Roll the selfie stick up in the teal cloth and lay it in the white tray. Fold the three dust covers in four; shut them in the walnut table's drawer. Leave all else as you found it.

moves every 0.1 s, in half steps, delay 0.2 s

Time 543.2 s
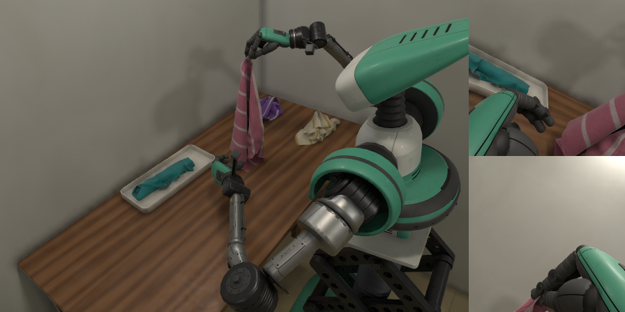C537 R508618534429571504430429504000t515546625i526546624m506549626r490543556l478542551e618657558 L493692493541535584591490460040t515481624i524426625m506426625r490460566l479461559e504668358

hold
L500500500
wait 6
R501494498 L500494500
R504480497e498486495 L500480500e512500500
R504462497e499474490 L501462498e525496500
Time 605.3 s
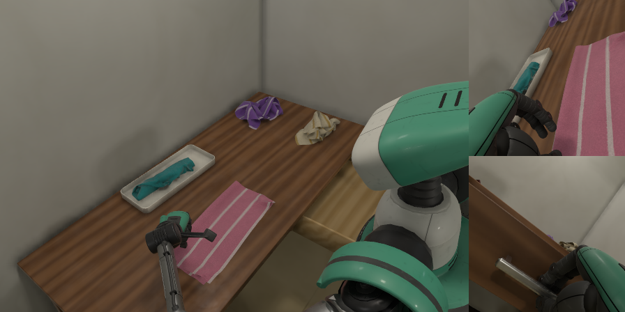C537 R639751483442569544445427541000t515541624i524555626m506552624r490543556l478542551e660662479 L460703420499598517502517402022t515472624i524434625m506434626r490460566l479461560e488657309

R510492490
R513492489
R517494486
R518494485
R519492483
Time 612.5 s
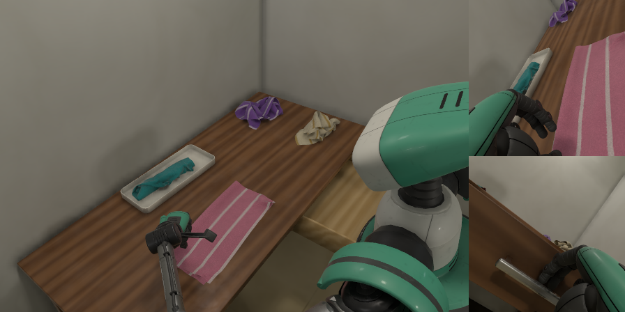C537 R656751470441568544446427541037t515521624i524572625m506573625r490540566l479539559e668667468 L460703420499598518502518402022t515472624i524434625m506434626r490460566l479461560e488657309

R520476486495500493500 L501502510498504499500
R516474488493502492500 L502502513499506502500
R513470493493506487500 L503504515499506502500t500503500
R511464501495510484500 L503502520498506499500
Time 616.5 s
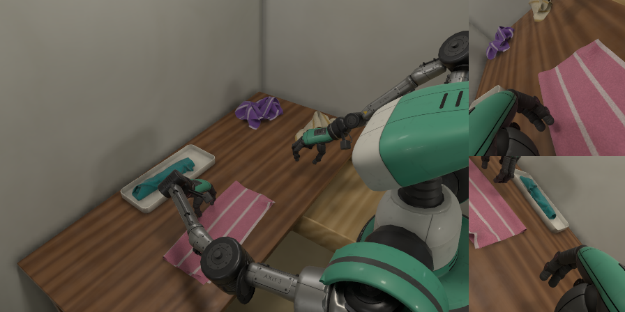C537 R556699503485598509404483523045t515517624i524577625m506576625r490540566l479539559e643596478 L470715462502600503452504412045t515483624i524423625m506424626r490460566l479461560e494659368

L500500500
hold
R497498501502498501500
R495498502503498504500
R492498502506498506500
R489496503508496507500e515520506
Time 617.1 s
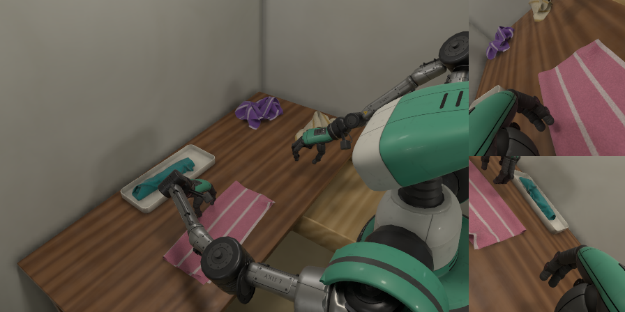C537 R555699503484598509404482522045t515517624i524577625m506576625r490540566l479539559e644597478 L470715462502600503452504412045t515483624i524423625m506424626r490460566l479461560e494659368

R486496504508496507500e523528508
R484496507508496509500
R483494506513494510500e519532511
R481494505515494511500e519536511
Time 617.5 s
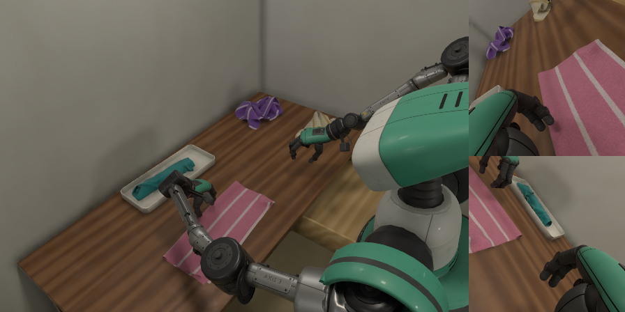C537 R552698504479597514405476518045t515517624i524577625m506576625r490540566l479539559e646601479 L470715462502600503452504412045t515483624i524423625m506424626r490460566l479461560e494659368

R479496504514494508500e518542513
R476498505515496506500e517548514
R475498504517494507500e517552514
R473500503518494505500e514556515
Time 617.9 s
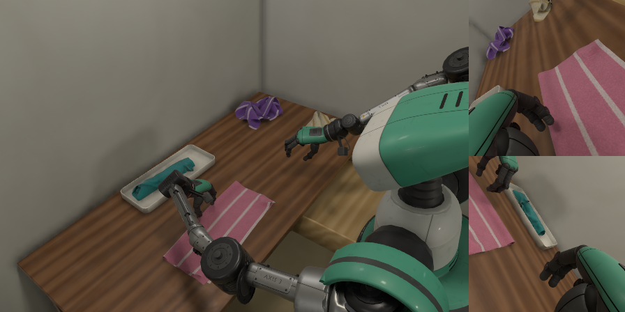C537 R548697506471593523406468511045t515517624i524577625m506576625r490540566l479539559e651608481 L470715462502600503452504412045t515483624i524423625m506424626r490460566l479461560e494659368

R472502500519494504500e510558515
R470504499518494501500e503562515
R467506497516494500500e503568515
R464508496515494497500e496572516
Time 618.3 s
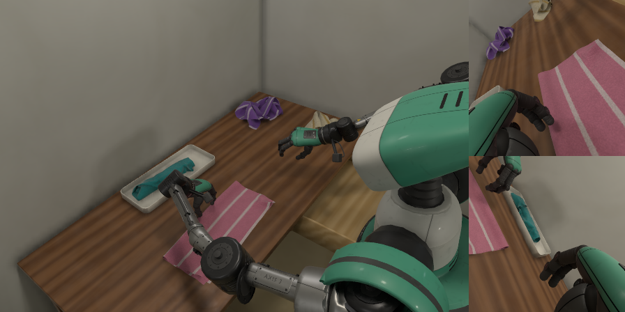C537 R542697507467588533407464503045t515517624i524577625m506576625r490540566l479539559e653620485 L470715462502600503452504412045t515483624i524423625m506424626r490460566l479461560e494659368

R460510494513494493500e488576516
R458516490509494492500
R452520487504494489500
R448526478496494482500e451590514
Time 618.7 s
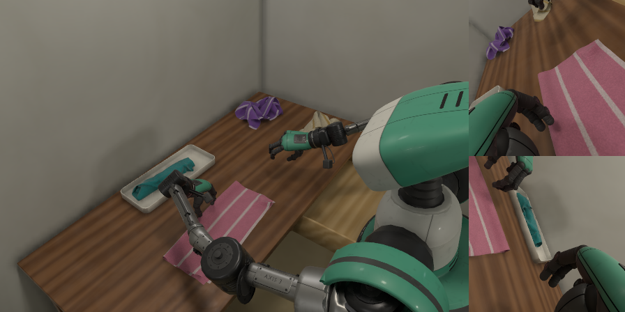C537 R533699506468586541406467496045t515517624i524577625m506576625r490540566l479539559e652636488 L470715462502600503452504412045t515483624i524423625m506424626r490460566l479461560e494659368

R445528467489492478500e439586511
R447526452483486477500e432576507
R449524435480480475500e427568503
R453516421479472477500e423560498
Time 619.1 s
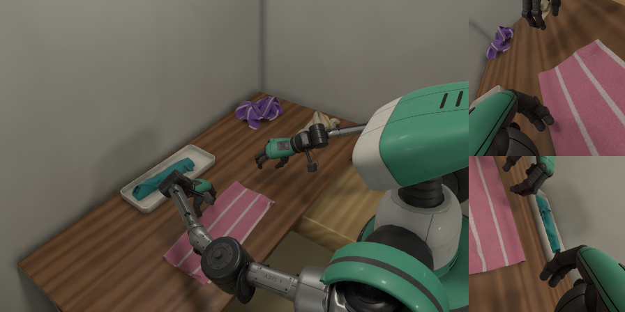C537 R522705501478591535402479492045t515517624i524577625m506576625r490540566l479539559e642655491 L470715462502600503452504412045t515483624i524423625m506424626r490460566l479461560e494659368

R456504411478466478500e425550495
R462494408480462482500e426540493
R467486408482458487500e431530491
R474484412483458490500e437524490
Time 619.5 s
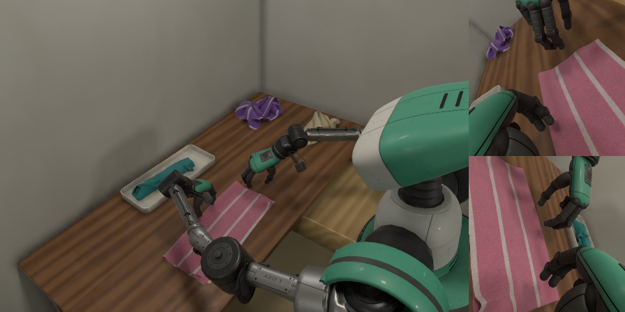C537 R512708482489598516404494472045t515517624i524577625m506576625r490540566l479539559e626668491 L470715462502600503452504412045t515483624i524423625m506424626r490460566l479461560e494659368

R480478422484462491500e442518488
R485478432487466495500
R490480444490472497500
R496484459492478498500
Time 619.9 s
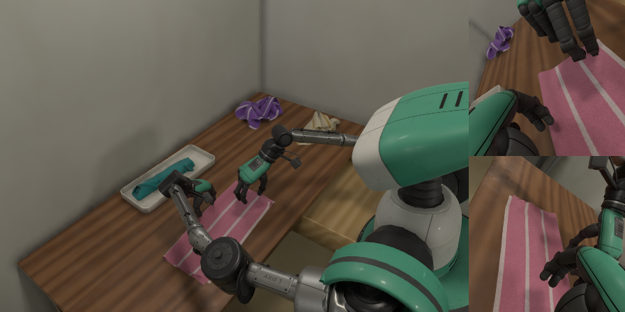C537 R507704464494600501416495445045t515517624i524577625m506576625r490540566l479539559e611674489 L470715462502600503452504412045t515483624i524423625m506424626r490460566l479461560e494659368

R497488473496486500500
R498494487497494501500
hold
hold
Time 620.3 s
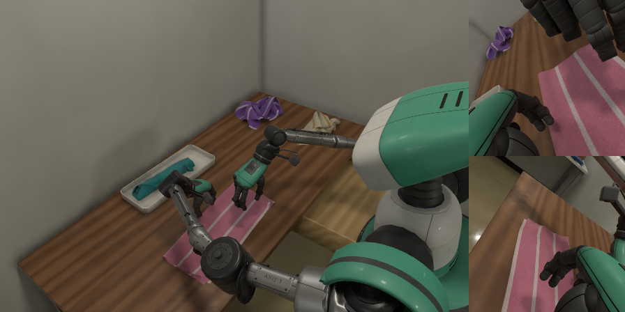C537 R506701455495600496425493434045t515517624i524577625m506576625r490540566l479539559e605675488 L470715462502600503452504412045t515483624i524423625m506424626r490460566l479461560e494659368

R502500501500500500500
hold
R499502497500498500500 L500500500
R493508492501494498500 L500502500
R488516484501490498500 L500506500500502500500
R482524479503488499500 L500508500
